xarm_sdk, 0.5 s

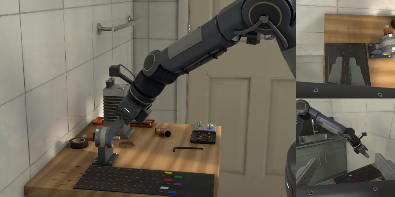R 324 -190 366, 38 92 -7, 92 -38 4, 110. L 623 140 137, 59 -9 -80, -6 -100 7, 12. Camera 279 1165 491, 23 -94 -24, -97 -24 0
right.set_servo_cartesian([323.9, -190.0, 365.5, 149.3, -85.3, 98.2])
right.set_gripper_position(850)
left.set_servo_cartesian([623.3, 140.1, 137.2, 174.6, -36.6, -0.1])
left.set_gripper_position(96)

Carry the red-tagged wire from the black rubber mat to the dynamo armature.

right.set_servo_cartesian([323.8, -190.5, 365.5, 148.3, -85.3, 99.2])
left.set_servo_cartesian([702.8, 107.4, 77.0, 179.6, -25.7, 5.0])
left.set_gripper_position(73)
